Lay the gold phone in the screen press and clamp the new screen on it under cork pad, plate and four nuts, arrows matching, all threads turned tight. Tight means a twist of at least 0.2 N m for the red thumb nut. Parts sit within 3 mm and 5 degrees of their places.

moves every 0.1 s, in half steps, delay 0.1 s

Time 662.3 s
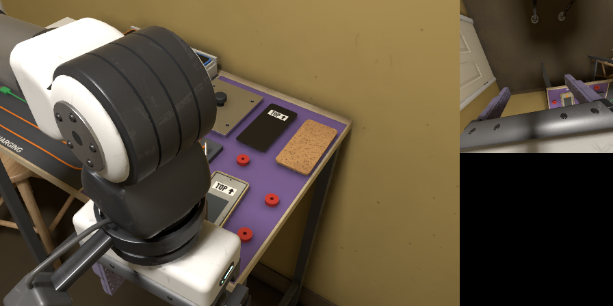C544 R488592294500600500413500549110e419555348

hold
B505500500
B517500500
B533500500
B547500500
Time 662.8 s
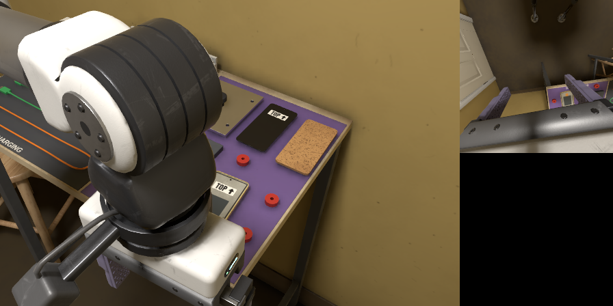C544 R489591296500600500413500549110e421555350

B556500501
B558500501
B555500500
B546500500
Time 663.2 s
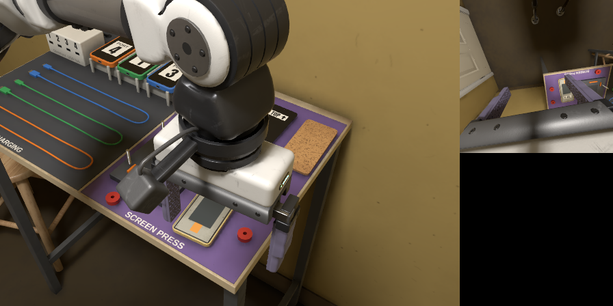C544 R501592318500600500413500549110e431555369

B533501500
B516501500
hold
hold
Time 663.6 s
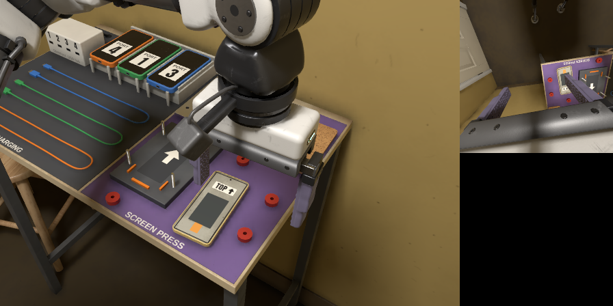C544 R507592329499600499413500549110e438555382

hold
hold
hold
hold
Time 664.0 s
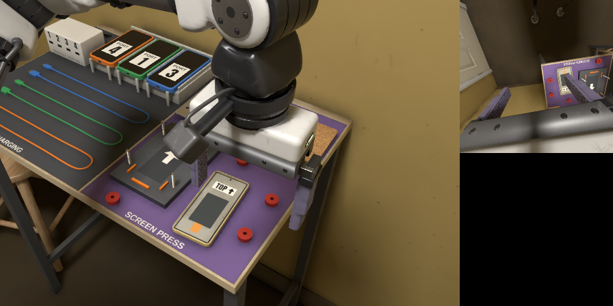C544 R507592328500600500413500549110e437555381

R496514517500500500476
R492530539
R485548565
R482560580
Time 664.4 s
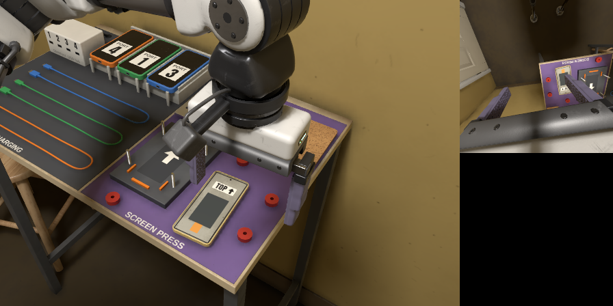C544 R506595331500600500413500549110e435558383

R480566588502498500500e437550520
R481568592e428522507
R479568593e429516503
R479568591500498500500e439528503
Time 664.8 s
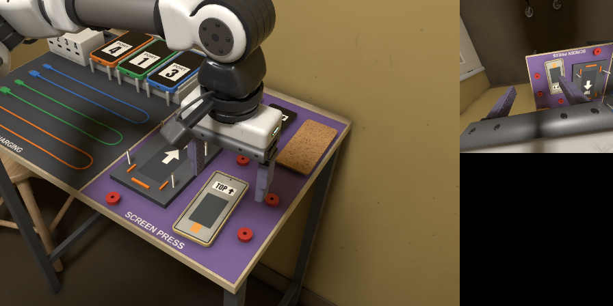C544 R502609351500600500413500548086e422567387

R480572588500498500500e450548507
R482576586e458550505
R485582573
R488584556502498500500
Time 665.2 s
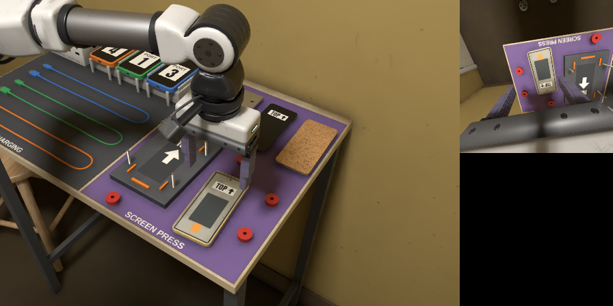C544 R498624369500600499412500548086e411575388

R493570532
R497550513
R500526500
R500512498
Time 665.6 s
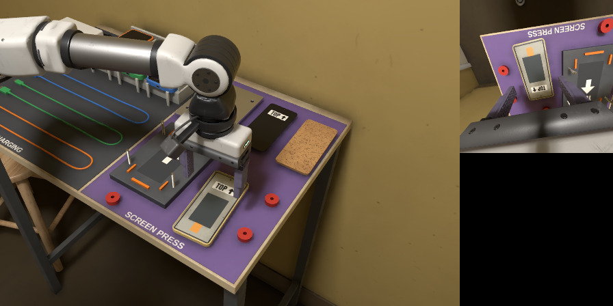C544 R497638375500600500412500547086e408582388

hold
hold
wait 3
R499518496
R499536494
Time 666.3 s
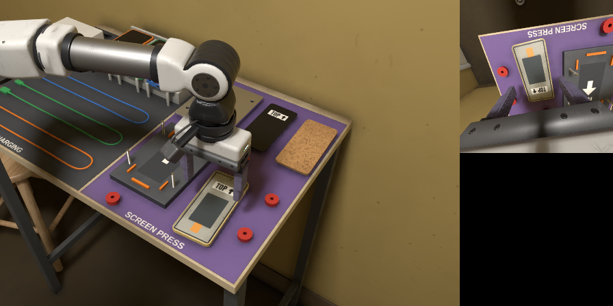C544 R497638375500600500412500547086e408583388

R499548496
R500550498500502500500
R500540498
R500526500500502500480
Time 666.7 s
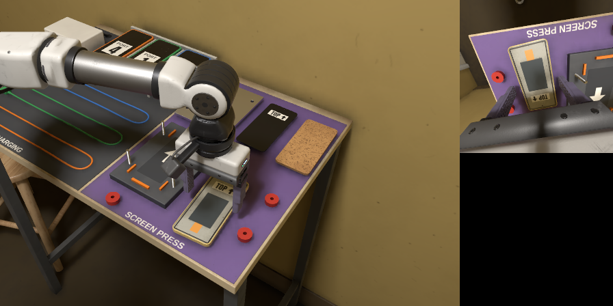C544 R497647374500600500412500547086e408587388

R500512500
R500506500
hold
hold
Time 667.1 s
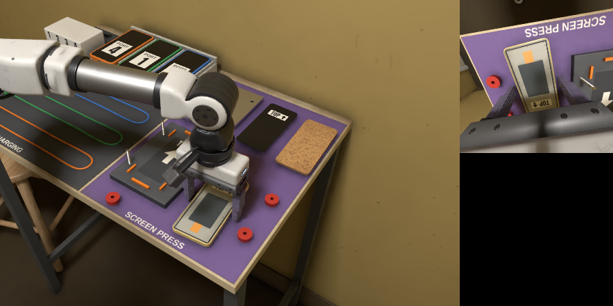C544 R497651374500600500412500548085e408589388

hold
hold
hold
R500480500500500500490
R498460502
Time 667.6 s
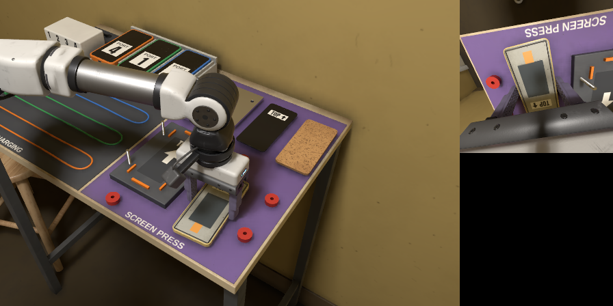C544 R497651374500600500412500548074e408589388

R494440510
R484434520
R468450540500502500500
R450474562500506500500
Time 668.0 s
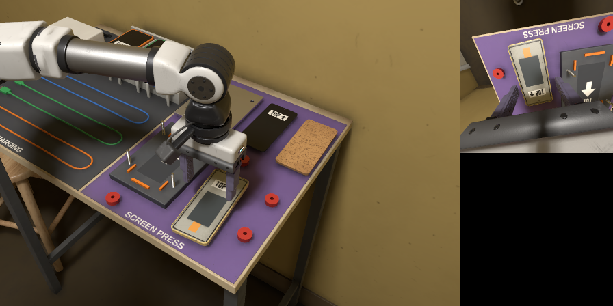C544 R495640376500600500412500548074e406583388

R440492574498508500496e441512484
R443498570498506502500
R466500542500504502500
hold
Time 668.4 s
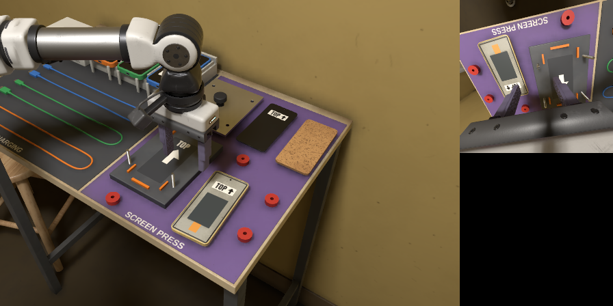C544 R484637390500600499415500552066e395584385

hold
hold
R515502482500498500520
R531502463
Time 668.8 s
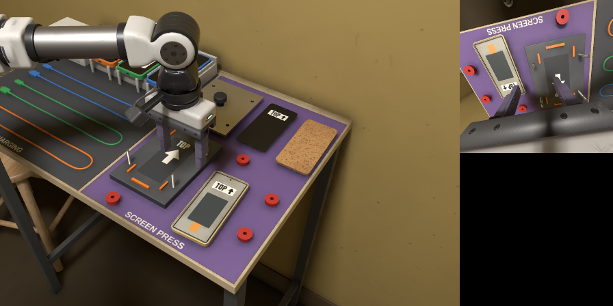C544 R483637391500600500415500552073e394584384

R548504440500496498500
R556506428500494498500
R550506438500494500500
R534504458
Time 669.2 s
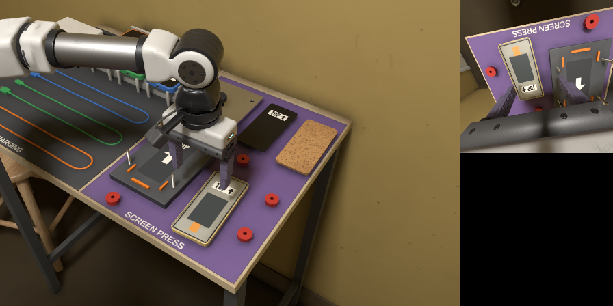C544 R493638378500600500413500550086e402583387

R518502478
R508500490
hold
hold
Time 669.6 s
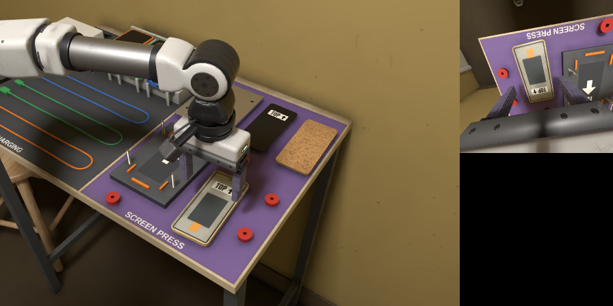C544 R496638374500600500413500549086e407583388

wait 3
R500518498
R498538498
R498552498
R500552500
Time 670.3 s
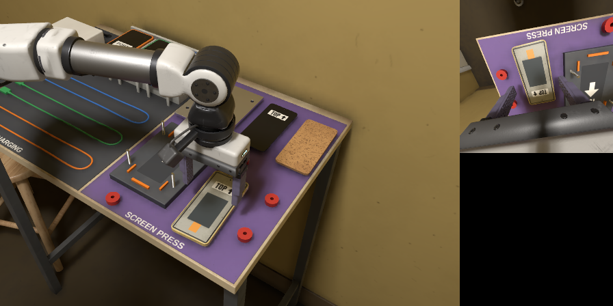C544 R496641374500600500413500549086e407585388

R500542500
R500526500500500500480
R500514500
hold
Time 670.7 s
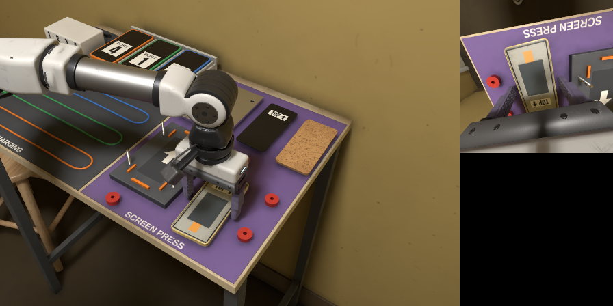C544 R496650374500600500413500549086e407589388

R500502500
hold
hold
hold
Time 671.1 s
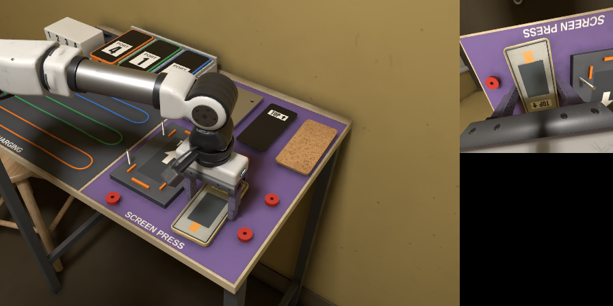C544 R496651374500600500413500549074e407589388

hold
R500482500500500500490
R500460500
R493438508
R484432520502502500500
R466448542500504500500
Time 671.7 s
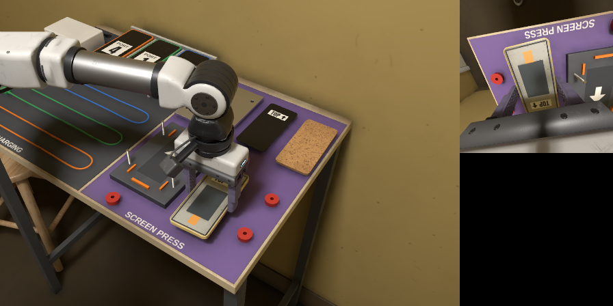C544 R496644374500600500413500549074e407585388

R452472562500504500500
R442490574500506500500e441510484
R437498579500506500500
R435504580500506500500
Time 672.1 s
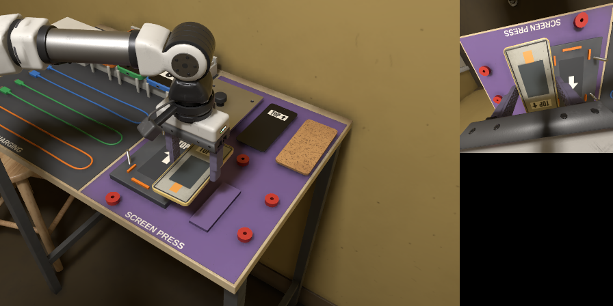C544 R487637386500600500414500552074e397583385

R439508577500506500500
R454522559
R469536537
R485542518
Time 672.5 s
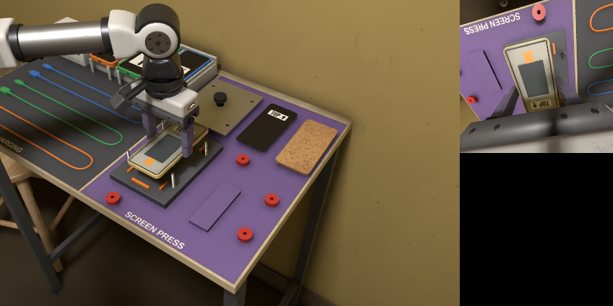C544 R475639401501600499417501555074e387586382

R495534507
R500520500
R502508498
hold
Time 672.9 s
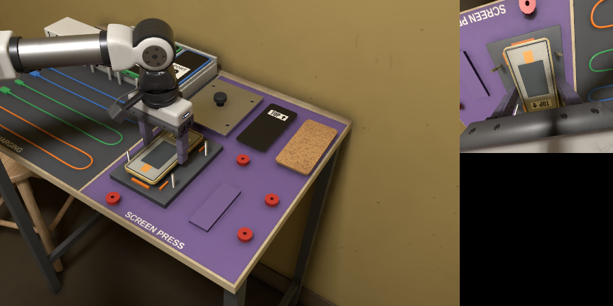C544 R473646403500600500417501555074e386589381

R500500500
R500500500
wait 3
R502500500
R506502499
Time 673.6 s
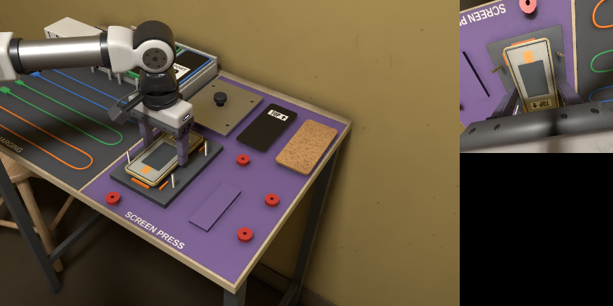C544 R474646403501600500416501555074e386589381

R508506498
R506508499
R502508500
R500506500
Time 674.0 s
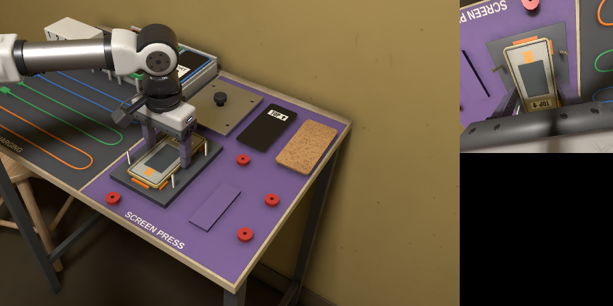C544 R475648403500600500416501555074e387590382

R498508500
R500510500
R500508500
hold
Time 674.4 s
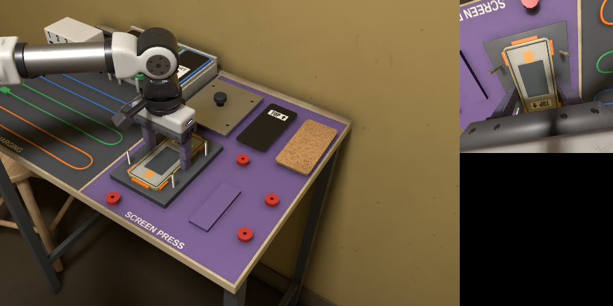C544 R475649403500600500416500555074e387591382

R500504500500500500500
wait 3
R498502502
R498502500
R498502498
R499502496
R501502496
R504502499
